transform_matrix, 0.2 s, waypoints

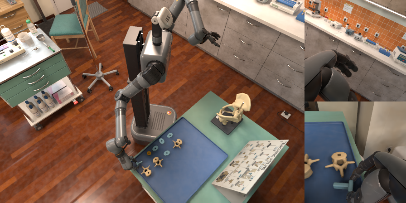R 28 -665 27, 41 28 -87, 38 -92 -11, 9, tips 17 30 124, 25 67 125, 6 45 64, -13 42 57. L 457 239 355, 86 2 -51, 3 -100 0, 72, tips 17 -2 123, 28 -91 124, 6 -90 125, -17 -91 121. Base. Camera 269 -1070 1389, -14 55 -82, 98 20 -3
right matrix: 0.826 0.383 0.414 0.028 0.288 -0.917 0.275 -0.665 0.486 -0.108 -0.867 0.027; gripper: 0.009; thumb: 0.017 0.030 0.124; index: 0.025 0.067 0.125; middle: 0.006 0.045 0.064; ring: -0.013 0.042 0.057
left matrix: 0.510 0.030 0.860 0.457 0.018 -1.000 0.025 0.239 0.860 0.003 -0.510 0.355; gripper: 0.072; thumb: 0.017 -0.002 0.123; index: 0.028 -0.091 0.124; middle: 0.006 -0.090 0.125; ring: -0.017 -0.091 0.121
base: 0.000 0.000 0.000

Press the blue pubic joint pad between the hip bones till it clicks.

right matrix: 0.825 0.383 0.414 0.028 0.288 -0.917 0.276 -0.664 0.486 -0.108 -0.867 0.023; gripper: 0.000; thumb: 0.018 0.038 0.122; index: 0.025 0.059 0.123; ring: -0.013 0.043 0.057
left thumb: 0.017 -0.003 0.123; index: 0.027 -0.091 0.124; middle: 0.006 -0.091 0.125
